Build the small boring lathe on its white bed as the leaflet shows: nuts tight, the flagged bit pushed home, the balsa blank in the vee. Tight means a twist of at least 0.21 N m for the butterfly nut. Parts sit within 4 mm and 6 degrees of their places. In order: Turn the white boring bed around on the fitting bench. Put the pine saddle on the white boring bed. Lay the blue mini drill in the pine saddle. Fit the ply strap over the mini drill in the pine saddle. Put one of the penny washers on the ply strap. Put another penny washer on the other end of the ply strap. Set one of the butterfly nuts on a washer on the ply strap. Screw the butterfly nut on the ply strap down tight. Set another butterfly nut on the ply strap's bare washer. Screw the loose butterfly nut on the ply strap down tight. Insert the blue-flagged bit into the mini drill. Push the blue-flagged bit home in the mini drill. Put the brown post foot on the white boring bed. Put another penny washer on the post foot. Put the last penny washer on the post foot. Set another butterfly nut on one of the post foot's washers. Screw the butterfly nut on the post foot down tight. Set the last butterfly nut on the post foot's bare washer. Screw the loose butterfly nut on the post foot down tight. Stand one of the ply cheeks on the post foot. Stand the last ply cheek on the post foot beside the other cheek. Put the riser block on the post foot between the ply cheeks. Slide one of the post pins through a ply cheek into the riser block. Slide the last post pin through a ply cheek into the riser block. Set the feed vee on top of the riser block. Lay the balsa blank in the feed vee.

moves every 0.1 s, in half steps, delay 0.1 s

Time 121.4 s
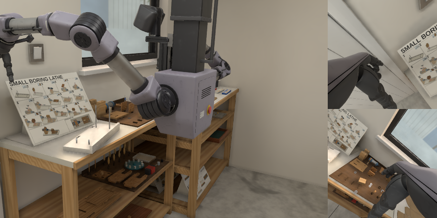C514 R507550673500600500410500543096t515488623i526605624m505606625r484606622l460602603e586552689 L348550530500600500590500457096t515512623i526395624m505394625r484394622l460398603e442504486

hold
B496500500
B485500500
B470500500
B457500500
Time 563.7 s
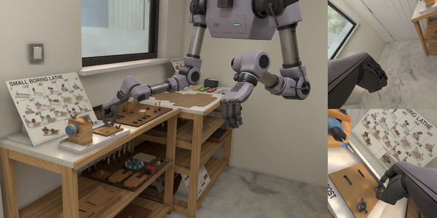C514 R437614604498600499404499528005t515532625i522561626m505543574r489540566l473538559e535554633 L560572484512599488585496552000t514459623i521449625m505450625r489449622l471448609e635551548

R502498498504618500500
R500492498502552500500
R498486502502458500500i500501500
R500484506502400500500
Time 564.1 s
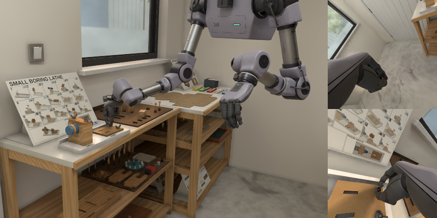C514 R437613603498600501443498582006t514531625i522561626m505543574r489540566l473538559e525549619 L559572484512599488585496552000t514459623i521449625m505450625r489449622l471448609e635551548

R498482504502384500500
R496482502500380500500
R496486502498378500500
R496492500498378500500
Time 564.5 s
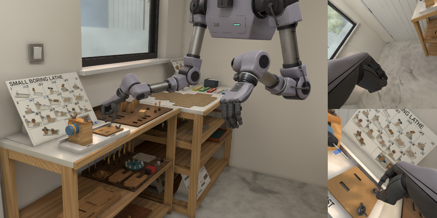C514 R437610604498600501402498518006t515532625i522561626m505543574r489540566l473538559e536554634 L560572484512599488585496552000t514459623i521449625m505450625r489449622l471448609e635551547

R496496500498376500500
R496498498496380500500
R496496498496378500500
R496496496496380498500
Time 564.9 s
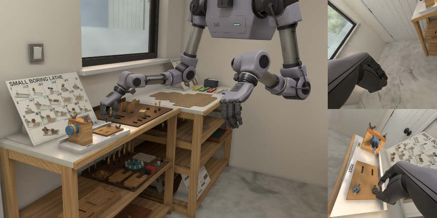C514 R437609604498600500423499436006t515532625i522561626m505543574r489540566l473538559e529552653 L560573484512599488585496552000t514459623i521449625m505450625r489449622l471448609e635551547

R498496496498376498500
R496496496498378498500
R498496494498380496500
R498496494498382496500
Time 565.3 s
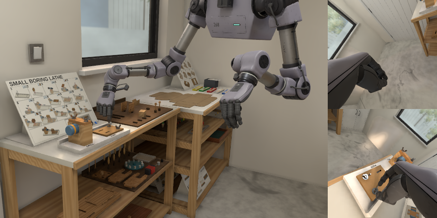C514 R436609604499600499499499400006t515532625i522561626m505543574r489540566l473538559e508545654 L560573484512599488585496552000t514459623i521449625m505450625r489449622l471448609e635551548

R500496494498390498500
R502502496500414496500
R504514496500454496500
R502520498502500498500
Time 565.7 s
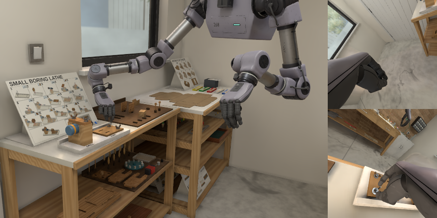C514 R436610603501600498568498427006t515532625i522561626m505543574r489540566l473538559e489533633 L560572484512599488585496552000t514459623i521449625m505450625r489449622l471448609e635551548

R502520502502542500500
R500512504500570500500
R502508504500586500500
R500504502500604500500
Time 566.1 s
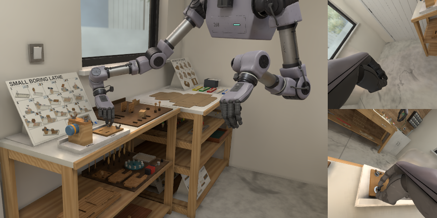C514 R436613603501600499558498418006t515532625i522561626m505543574r489540566l473538559e492536638 L559572484512599488585496552000t514459623i521449625m505450625r489449622l471448609e635551547

R502502502498614500500
R502500504498622502500
R502500502498622502500
R502500500498620502500
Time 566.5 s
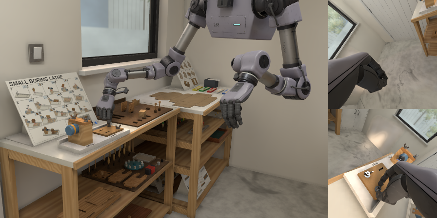C514 R436614604501600499476499403006t515532625i522562626m505543574r489540566l473538559e513547655 L560573484512599489585496552000t514459623i521449625m505450625r489449622l471448609e635551547

R502498502498618502500i500499500
R502498500500616504500i500498500
R502500500502612504500
R502500500502614502500i500498499
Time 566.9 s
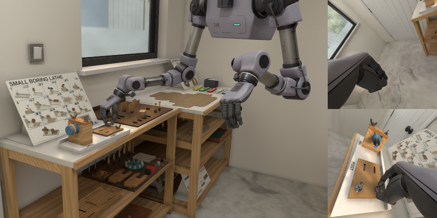C514 R437614604499600498412499453006t515532625i522562626m505543574r489540566l473538559e532553649 L560573484512599488585496552000t514459623i521449625m505450625r489449622l471448609e635551547

R502500500502614502500
R502500498504618502500
R502498498504622502500
R500498498502620502500
